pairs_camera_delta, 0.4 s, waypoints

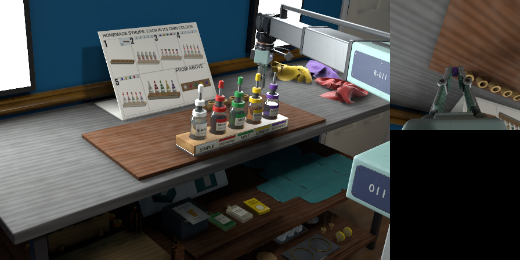R 244 -170 1748, -6 92 39, -40 34 -85, 13. Base. Camera 588, 5 -92 -39

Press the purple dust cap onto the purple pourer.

position x=+0 y=-3 z=-14 rotation rx=-0.1 ry=+0.0 rz=+0.0 grip=-12
